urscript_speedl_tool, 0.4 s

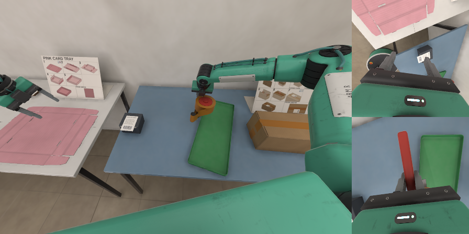R 150 503 616, 7 91 41, 99 0 -16, 22. L -541 383 386, 21 95 22, 51 -30 81, 80. Base. Head -11 49. Camera 697, 0 75 66, 100 0 0

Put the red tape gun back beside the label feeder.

speedl(in_tool([0.000, 0.001, -0.001, 0.00, 0.00, 0.00]), a=5) # right
rq_move(254) # right
speedl(in_tool([-0.001, 0.000, -0.001, 0.00, 0.00, 0.00]), a=5) # left
rq_move(70) # left
set_base([-0.083, 0.099, 0.447])
set_head([0.00, 0.00])
